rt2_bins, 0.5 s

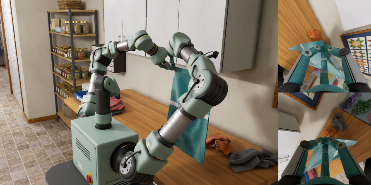R 481 -118 522, 80 1 -60, -60 -2 -80, 0, tips 0 -10 148, 5 3 147, -5 6 147. L 477 131 522, 80 2 -60, 60 2 80, 0, tips 0 9 147, 5 -6 146, -5 -5 147. Base. Camera -388 -886 765, 53 80 -28, 84 -55 1

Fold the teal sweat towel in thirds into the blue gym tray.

0 127 128 138 128 123 125 207 128 128 128 128 128 128 128 128 128 129 128 138 128 124 125 211 128 128 128 128 128 128 128 128 128 128 128 128
